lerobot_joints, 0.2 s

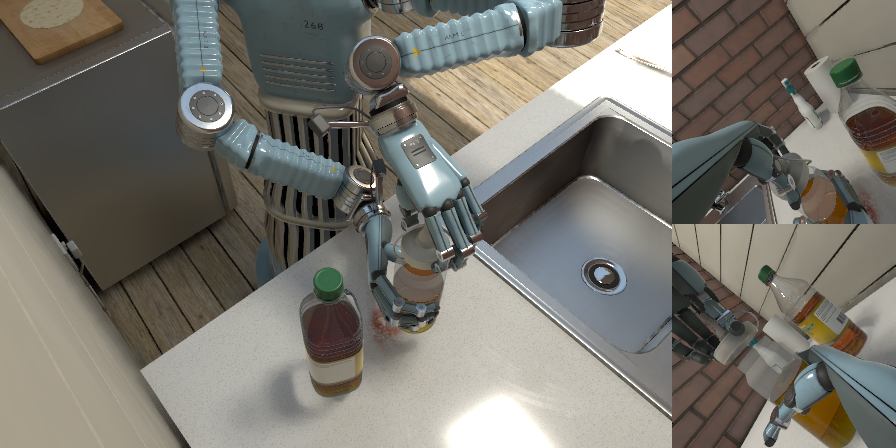R joints 76 -1 -97 74 -30 -63 -154, 515 335 91, 12 99 0, 99 -12 0, 67, tips 16 40 128, 24 123 127, 6 123 127, -11 128 123, -27 139 106. L joints 92 82 -76 124 58 -99 105, 513 307 207, 0 0 -100, -70 -71 0, 62, tips 17 -52 128, 25 -130 127, 6 -131 127, -11 -124 122, -27 -127 106. Torso joints 418. Camera 994 320 867, -58 -17 -80, -24 97 -3
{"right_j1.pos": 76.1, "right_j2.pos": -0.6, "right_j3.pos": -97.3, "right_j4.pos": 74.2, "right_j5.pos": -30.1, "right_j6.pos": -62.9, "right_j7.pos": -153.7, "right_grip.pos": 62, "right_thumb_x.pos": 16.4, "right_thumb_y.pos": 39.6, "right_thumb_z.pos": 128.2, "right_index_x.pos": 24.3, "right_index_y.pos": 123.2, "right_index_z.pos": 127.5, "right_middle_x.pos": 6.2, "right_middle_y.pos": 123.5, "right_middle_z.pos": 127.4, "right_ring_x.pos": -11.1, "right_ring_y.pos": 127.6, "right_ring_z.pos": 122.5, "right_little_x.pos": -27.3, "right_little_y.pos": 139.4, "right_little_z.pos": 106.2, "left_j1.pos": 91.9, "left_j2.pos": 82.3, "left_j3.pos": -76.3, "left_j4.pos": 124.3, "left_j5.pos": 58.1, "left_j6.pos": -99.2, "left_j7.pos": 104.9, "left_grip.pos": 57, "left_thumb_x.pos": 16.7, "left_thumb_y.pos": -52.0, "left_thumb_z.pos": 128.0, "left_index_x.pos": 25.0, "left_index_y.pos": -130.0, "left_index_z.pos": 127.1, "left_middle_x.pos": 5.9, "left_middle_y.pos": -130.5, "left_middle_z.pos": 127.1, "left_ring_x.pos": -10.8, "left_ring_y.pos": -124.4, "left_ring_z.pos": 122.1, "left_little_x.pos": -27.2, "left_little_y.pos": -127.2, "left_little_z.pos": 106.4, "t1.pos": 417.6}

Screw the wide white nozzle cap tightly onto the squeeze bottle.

{"right_j1.pos": 76.2, "right_j2.pos": -0.6, "right_j3.pos": -97.3, "right_j4.pos": 74.2, "right_j5.pos": -30.1, "right_j6.pos": -62.8, "right_j7.pos": -153.6, "right_grip.pos": 48, "right_thumb_x.pos": 16.7, "right_thumb_y.pos": 47.9, "right_thumb_z.pos": 128.8, "right_index_x.pos": 23.5, "right_index_y.pos": 112.2, "right_index_z.pos": 126.5, "right_middle_x.pos": 6.2, "right_middle_y.pos": 117.1, "right_middle_z.pos": 126.5, "right_ring_x.pos": -11.1, "right_ring_y.pos": 125.0, "right_ring_z.pos": 122.5, "right_little_x.pos": -27.5, "right_little_y.pos": 140.0, "right_little_z.pos": 107.0, "left_j1.pos": 91.8, "left_j2.pos": 82.4, "left_j3.pos": -76.3, "left_j4.pos": 124.3, "left_j5.pos": 58.0, "left_j6.pos": -99.1, "left_j7.pos": 104.8, "left_grip.pos": 44, "left_thumb_x.pos": 17.7, "left_thumb_y.pos": -65.8, "left_thumb_z.pos": 127.9, "left_index_x.pos": 23.9, "left_index_y.pos": -117.2, "left_index_z.pos": 127.0, "left_middle_x.pos": 6.0, "left_middle_y.pos": -122.9, "left_middle_z.pos": 126.9, "left_ring_x.pos": -10.9, "left_ring_y.pos": -124.3, "left_ring_z.pos": 122.1, "left_little_x.pos": -27.2, "left_little_y.pos": -127.0, "left_little_z.pos": 106.4, "t1.pos": 417.6}
